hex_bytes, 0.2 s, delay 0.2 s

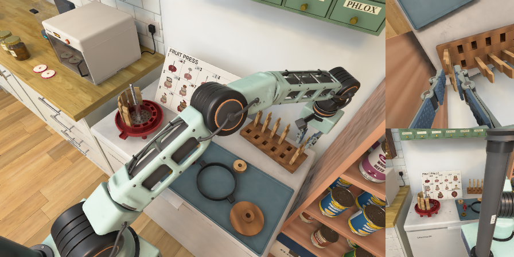R 403 647 483, 10 99 10, -68 0 74, 20. Base. Camera 815, 1 77 64, 100 -1 0

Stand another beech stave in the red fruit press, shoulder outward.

81A7FE8B5800800800DA0800800800
